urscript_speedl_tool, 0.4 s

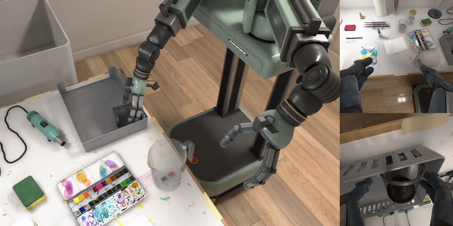R -154 847 783, -35 90 -28, 35 -15 -92, 103, tips 0 -61 145, 12 59 147, -12 59 147. L 161 593 385, -59 77 -24, -38 0 93, 101, tips 0 60 146, 12 -59 147, -12 -58 147. Camera 902, 0 74 67, 100 0 0

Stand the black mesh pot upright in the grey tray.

speedl(in_tool([0.005, -0.002, 0.007, 0.00, 0.00, 0.00]), a=5) # right
rq_move(45) # right
set_thumb([0.000, 0.000, 0.000]) # right
set_index([0.000, 0.000, 0.000]) # right
set_middle([0.000, 0.000, 0.000]) # right
speedl(in_tool([0.000, 0.000, 0.000, 0.00, 0.00, 0.00]), a=5) # left
rq_move(49) # left
set_thumb([0.000, 0.000, 0.000]) # left
set_index([0.000, 0.000, 0.000]) # left
set_middle([0.000, 0.000, 0.000]) # left
